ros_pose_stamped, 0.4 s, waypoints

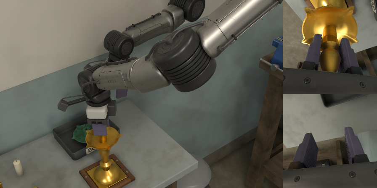R 269 -233 1008, 9 -1 -100, -10 -99 0, 48. L 419 -89 1023, 0 0 -100, -65 -76 0, 29. Base. Camera 793 653 1769, -46 -65 -61, -81 59 -2
right_pose: {position: {x: 0.2688, y: -0.2332, z: 1.0083}, orientation: {x: 0.998, y: -0.052, z: 0.047, w: 0.002}}
right_gripper: {position: 0.0480}
left_pose: {position: {x: 0.4192, y: -0.0886, z: 1.0232}, orientation: {x: -0.938, y: 0.347, z: 0.001, w: 0.002}}
left_gripper: {position: 0.0288}
base: {forward: 0.0000, left: 0.0000, turn_left: 0.000}

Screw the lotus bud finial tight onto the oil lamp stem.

right_pose: {position: {x: 0.2689, y: -0.2331, z: 1.0083}, orientation: {x: 0.998, y: -0.052, z: 0.047, w: 0.002}}
left_pose: {position: {x: 0.4193, y: -0.0886, z: 1.0232}, orientation: {x: -0.936, y: 0.352, z: 0.001, w: 0.001}}
left_gripper: {position: 0.0498}
base: {forward: -0.0001, left: 0.0000, turn_left: 0.000}
